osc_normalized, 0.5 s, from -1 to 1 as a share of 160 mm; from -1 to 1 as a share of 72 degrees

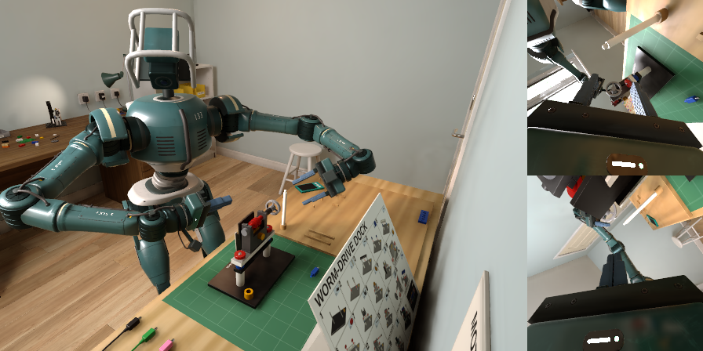R 425 -17 195, -2 100 0, -50 -1 -87, 0. L 483 213 180, -44 -77 -47, 70 2 -71, 58. Base. Camera 1097 -410 637, -72 55 -42, 60 80 3

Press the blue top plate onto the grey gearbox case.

[0.000, 0.000, 0.000, 0.000, 0.000, 0.000, 0.91, 0.000, 0.000, 0.000, 0.000, 0.000, 0.000, -0.06, -0.088, 0.412, -0.078]
